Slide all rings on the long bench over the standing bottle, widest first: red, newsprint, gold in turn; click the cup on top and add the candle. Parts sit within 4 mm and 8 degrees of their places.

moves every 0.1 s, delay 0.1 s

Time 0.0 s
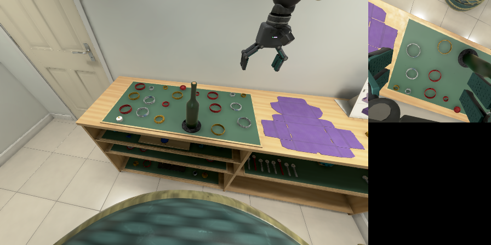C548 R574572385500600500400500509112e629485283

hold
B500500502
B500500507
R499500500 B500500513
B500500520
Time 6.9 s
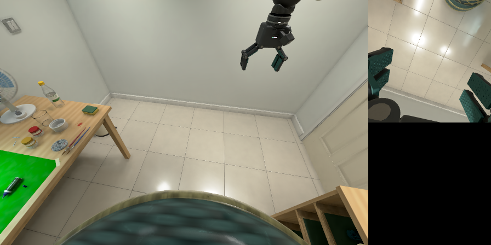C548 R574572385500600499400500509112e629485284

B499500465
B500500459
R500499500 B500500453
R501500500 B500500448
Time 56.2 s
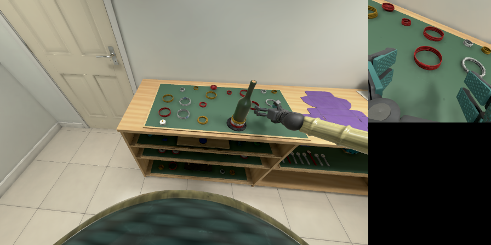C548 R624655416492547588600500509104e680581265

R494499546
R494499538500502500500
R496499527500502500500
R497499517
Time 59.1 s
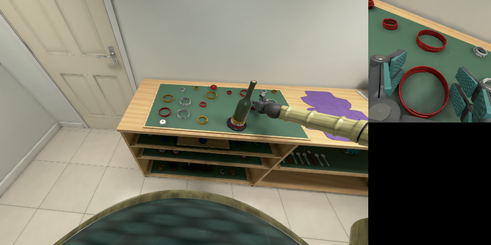C548 R622665443496547588600500504084e669586293

R499473499
R499468499
R499473500
R499482500
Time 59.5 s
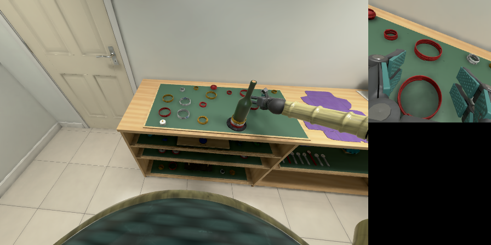C548 R622655443496547588600500504084e670580292

R499491500
hold
hold
hold
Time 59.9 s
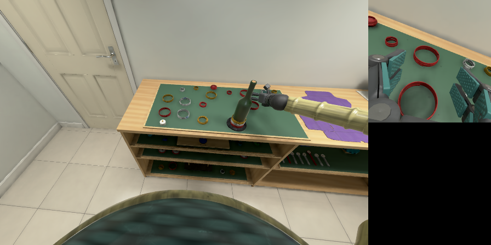C548 R622650443496547588600500504084e670577291

R499500500500500500520
hold
hold
hold
hold
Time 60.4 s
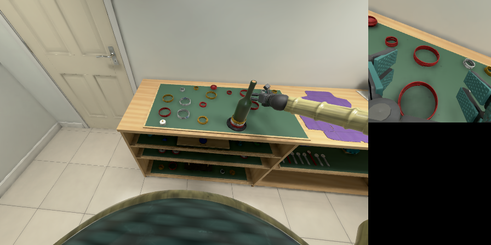C548 R622650443496547588600500504104e670577291

hold
R500502499
R500507498
R500514498
R499521499
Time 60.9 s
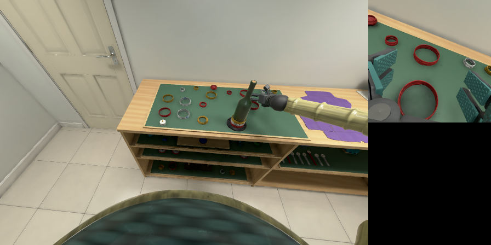C548 R622652442496547588600500504104e670578291

R499523501
R499521502
R500517502
R499513501
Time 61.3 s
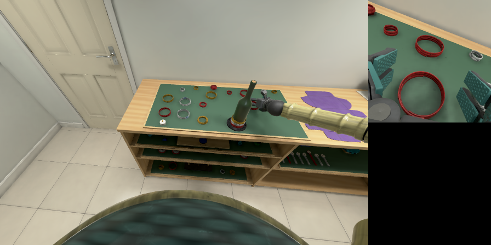C548 R622661443496547588600500504104e669583293

R500508500
hold
hold
R499499500500500500478
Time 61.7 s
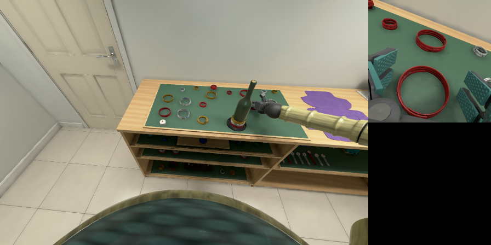C548 R622665443496547588600500504104e668586293

hold
hold
hold
hold
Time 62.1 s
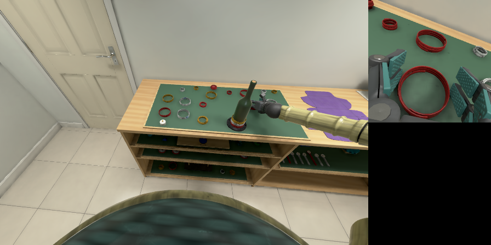C548 R622665443496547588600500504082e668586293

hold
R499498500
R499492500
R499483500
R500473499
R500468499
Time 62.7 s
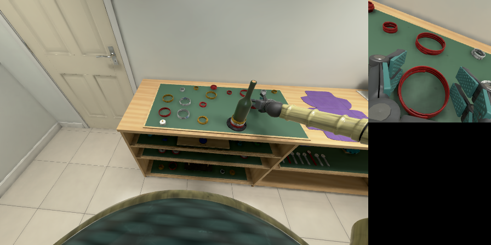C548 R622662443496547588600500504082e669584293

R499473499e503487495
R499482500
R499491501
hold
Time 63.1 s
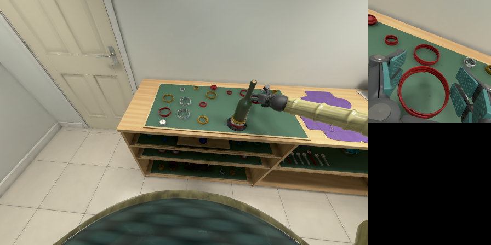C548 R622651443496547588600500504082e670578291

hold
hold
R497492497
R495482494
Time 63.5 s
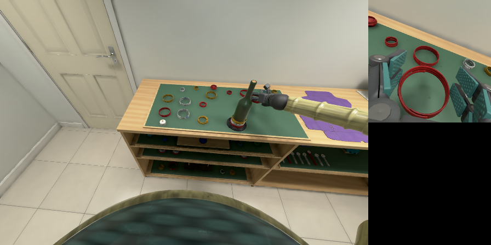C548 R622650443496547588600500504082e670577291

R491469490500499500500
R487459487500498500500
R485453485500498500500
R485450484500498499500
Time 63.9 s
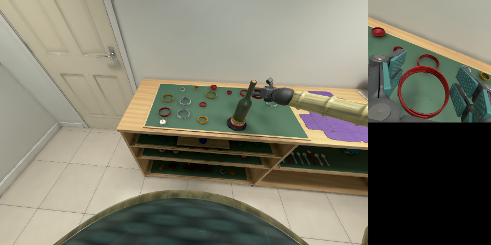C548 R618636438495547588600500506082e672571287

R485449484500498500500
R485449484500498500500
R484449484500497500500
R484449484
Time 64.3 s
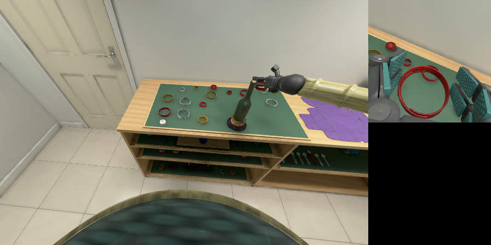C548 R611614432492547588600500509082e674561280

R484449484500498500500
R483449483500498500500
R480453479500497500500
R476459475499497500500e503490486
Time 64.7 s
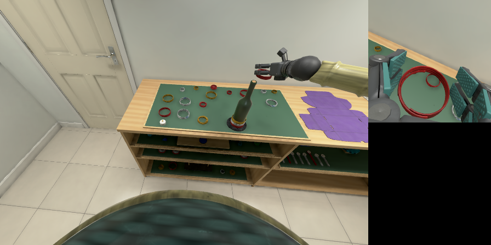C548 R605592424490547588599500512082e675552274

R471470469500496500500
R467481465500495500500
R466492465500495500500
R468500467500496500500
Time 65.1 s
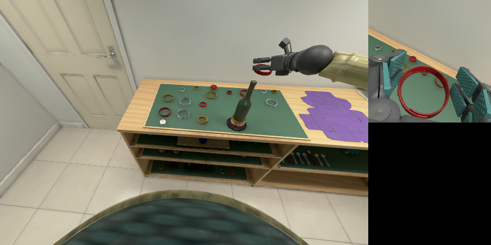C548 R590581409484547587598500518082e676549267

R474505474500497500500
R483506483500497500500
R491506492
R496506497
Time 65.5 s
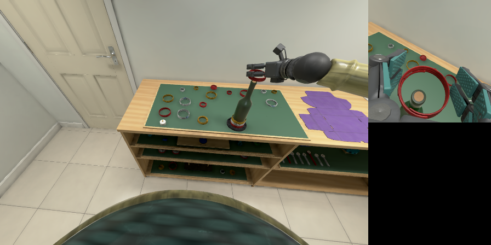C548 R583583401481547586598500522082e677550265

hold
hold
hold
R499508500
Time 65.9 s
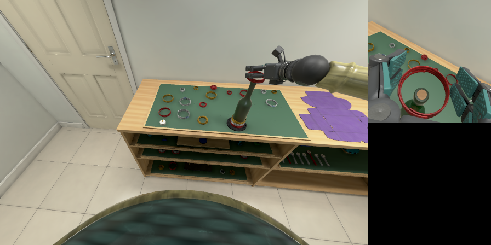C548 R582584400480547586597500522082e677551265

R499518501
R499533501
R500543501
R500549500
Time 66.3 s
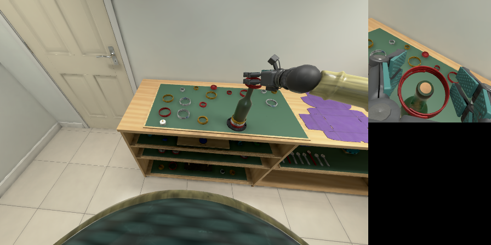C548 R582597401480547586598500522082e678555267

R499548499
R499539499
R499530499
R499521499
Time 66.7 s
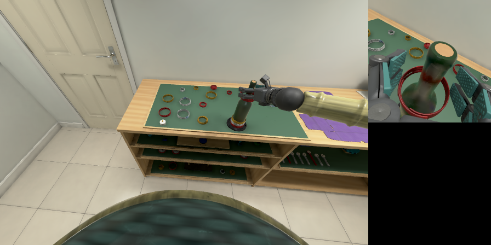C548 R582613400480546586597500522082e678560269

R499515500
R499512500
R499511500
R499511500
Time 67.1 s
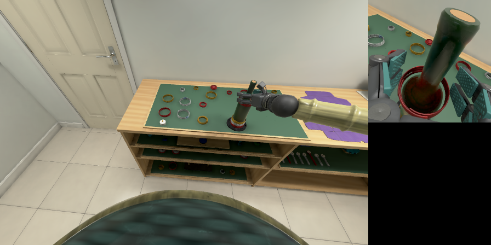C548 R582620400480547586597500522082e678563271

R500512500
R500512500
R500512499
R499513500
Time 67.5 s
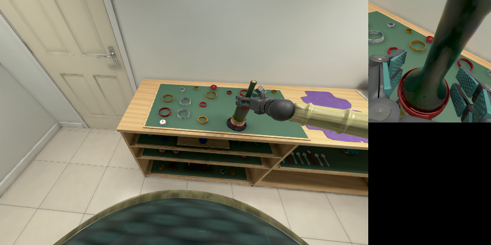C548 R582625400480547586597500522082e678565272

R499517500
R499527500
R499536500
R500539499
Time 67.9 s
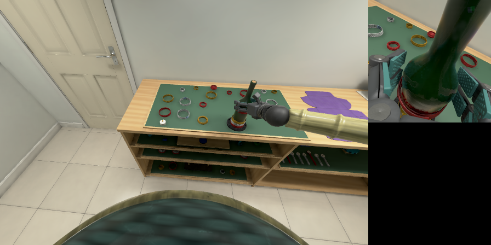C548 R582635400480547586597500522082e677568273

R500537499
R499528500
R498518500500500500522
R499508499
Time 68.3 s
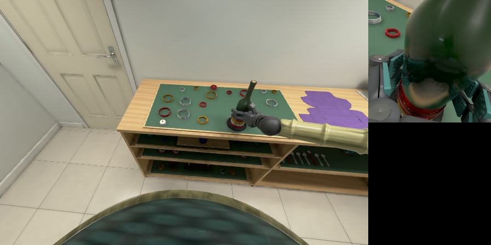C548 R582649400480546586597500522083e676575277

R500502499
hold
hold
hold
R501499492
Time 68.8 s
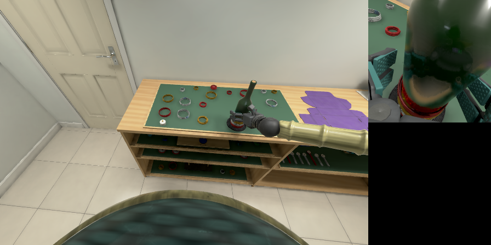C548 R582650400480547586597500522104e676576277

R504499482
R507499467
R509499457
R507498451
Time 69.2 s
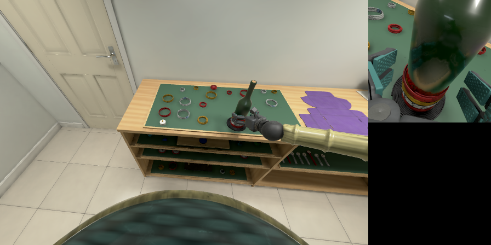C548 R584650392480547586597500522104e679577270

R502498452500499500500
R488501461499497500500
R472502472499495500500
R457503486500493500500e495504522
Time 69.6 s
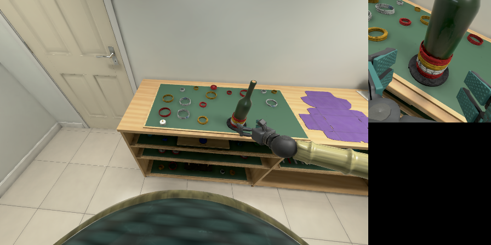C548 R584650373479547586597500524104e683579254

R448504496500492500500e491503541
R444505504500492500500e485503555
R445504509500492500500e482503557
R446503514500492500500
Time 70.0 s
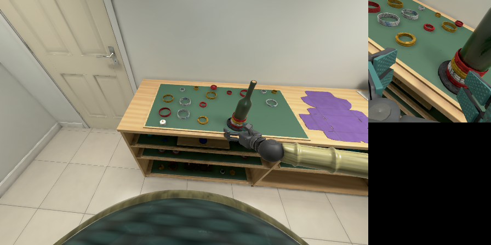C548 R563651370470547583594500534104e679580269

R447503519500492500500
R450503526500493500500
R454502531500494500500
R457501535500495500500
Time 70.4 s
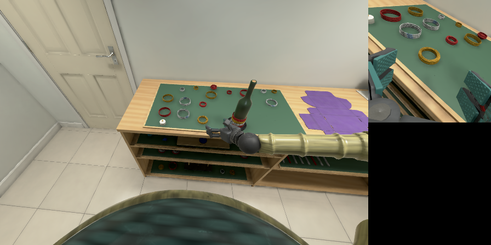C548 R541652378461547579590500544104e668580294

R459501537500495500500
R460500538500495500500
R461500539500495500500
R462501539500495500500
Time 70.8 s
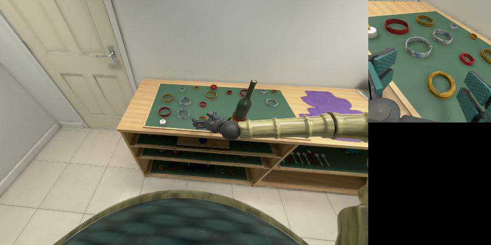C548 R523653394455547576586500551104e654579315

R462501537500495500500
R466500534500495500500
R471500529500496500500
R480500521
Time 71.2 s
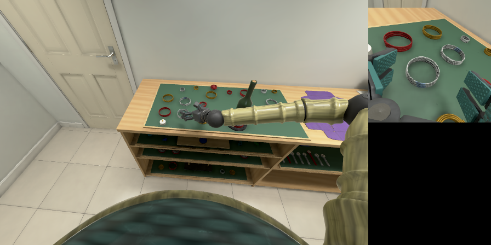C548 R507654410449547572582500557104e639577330

R488500513500499500500
R495499506
R499499502
hold
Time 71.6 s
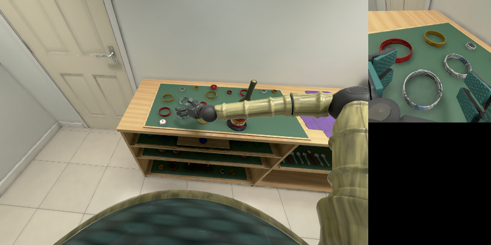C548 R500654417448547571580500559104e632577335

hold
R497505504
R494512508
R493518509
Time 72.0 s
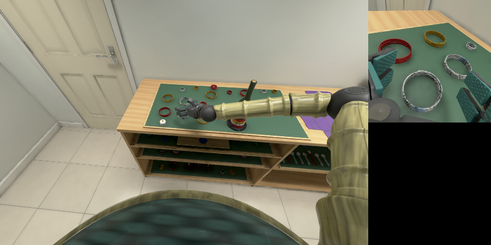C548 R500655418448547571580500559104e632577336

R494520509
R496517506
R498514502
R500507500
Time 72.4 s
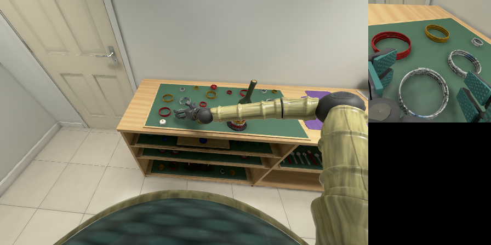C548 R497663421448547571580500559104e628584338

hold
hold
R499500500500500500478
hold
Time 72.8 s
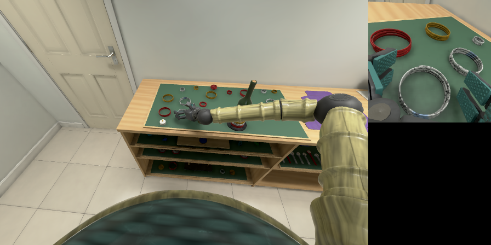C548 R498664421448547571580500559104e628586338

hold
hold
R500500500
hold
R500499500
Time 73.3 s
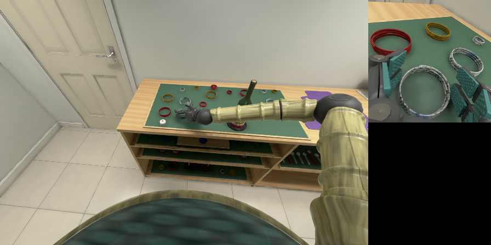C548 R497664421448547571580500559083e628586338

R500492500
R500483500
R500473500
R499469499
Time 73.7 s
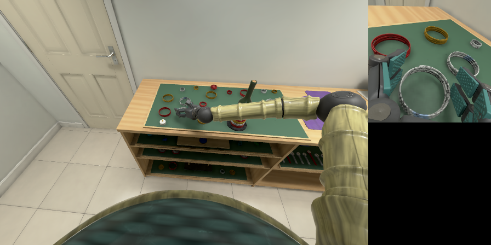C548 R498660421448547571581500559082e628583338

R499473499
R500482500
R500491500
hold
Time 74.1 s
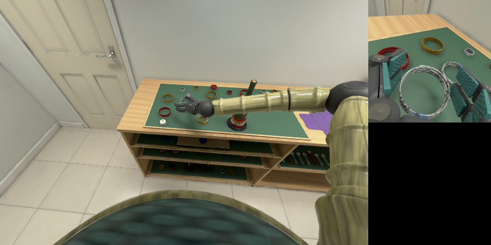C548 R498650421448547571581500559082e629574338

R499500500
hold
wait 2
R506494498
R513486497500501500500
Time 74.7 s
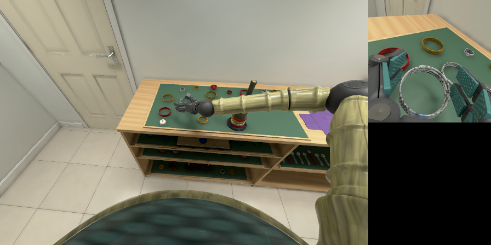C548 R497650421448547571581500559082e629573338

R522476495500503500500
R530468493500505500500
R535463491500505500500
R537461490500505500500
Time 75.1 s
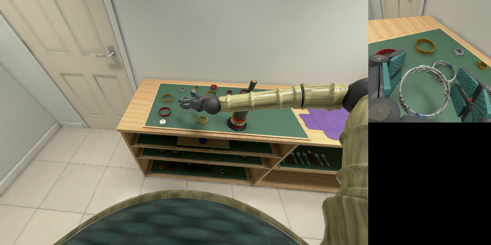C548 R507640419451547573583500556082e636566332

R538460491500505500500
R537460491500505499500
R537460491500506499500
R537461491500506500500
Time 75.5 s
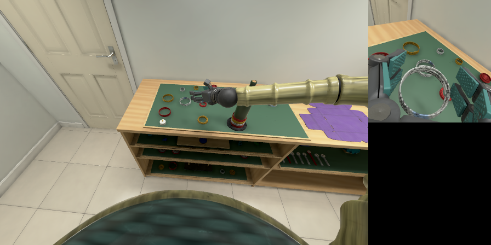C548 R523623415456547577587500550082e647553319

R537460491500505500500
R538460491499505500500
R537460491499505500500
R537461491500506500500
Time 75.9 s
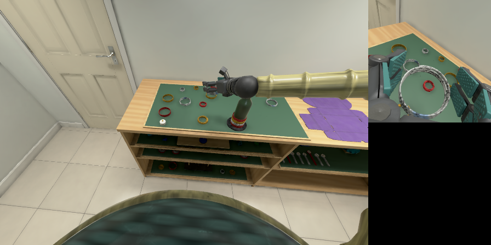C548 R539606411462547580591500542082e656541303

R538461491500506499500
R540462491500506499500
R543466490500506500500
R545473489500506500500
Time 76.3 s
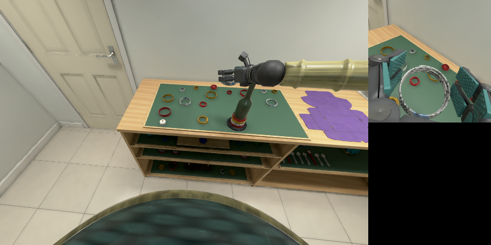C548 R556590407469547583594500535082e664533286

R546482489500507500500
R544491490499507500500
R535499492499505499500
R524503495500504499500
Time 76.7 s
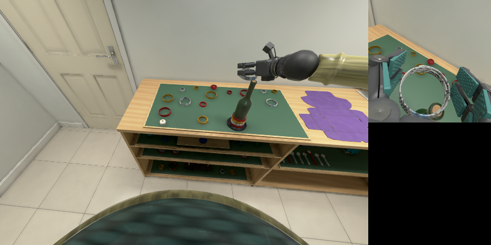C548 R575582402477547585597501526082e672535269

R512505498
R504505500
R500503500
hold
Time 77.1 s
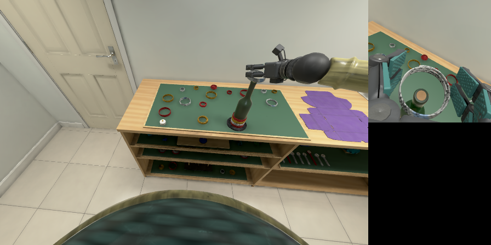C548 R582583401480547586597500522082e674539264

hold
hold
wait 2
R499508500
R499519500
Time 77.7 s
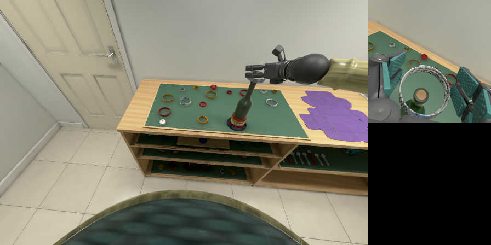C548 R582584401480547586597500522082e674539264

R499535501
R500546501
R500551500
R499548499
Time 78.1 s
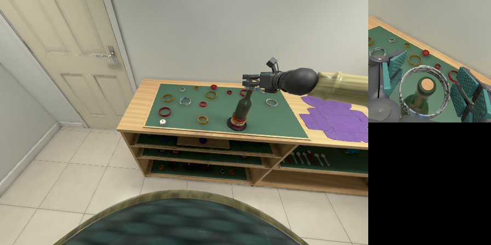C548 R582600401480547586597500522082e676547268

R499539499
R499529499
R499519499
R499514499
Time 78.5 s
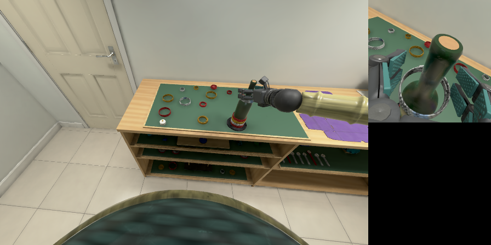C548 R582615401480547586597500522082e676553271

R500512500
R500512500
R499513500
R499512500
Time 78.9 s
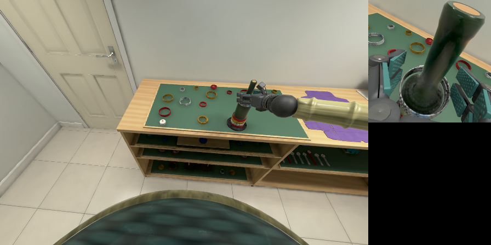C548 R582621400480547586597500522083e676555272

R499512500
R499514500
R499521499
R499527500
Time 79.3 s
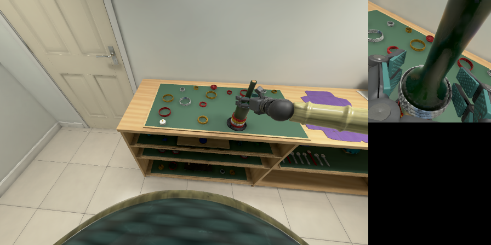C548 R582627401481547586597500522083e676559275

R499534500
R499536500
R499530500
R500520500500500500521
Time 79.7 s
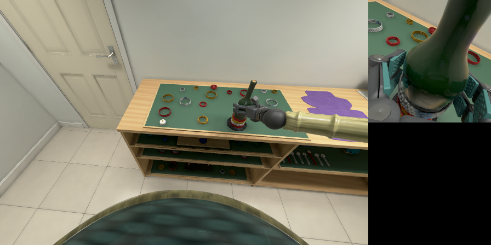C548 R582640400480547586597500522083e675565277

R499509499
R499502499
hold
hold
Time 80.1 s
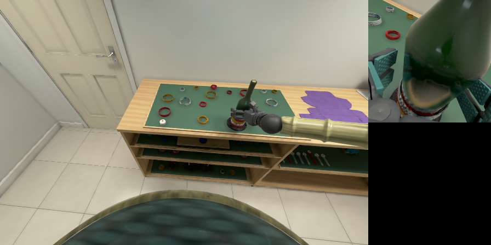C548 R582645400480547586597500522104e675567279

hold
R501499492
R504499481
R508499466
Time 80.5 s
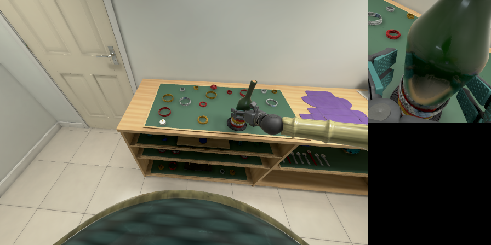C548 R583645398480547586597500522104e676568277

R510499455
R507499451
R500499452
R486502462
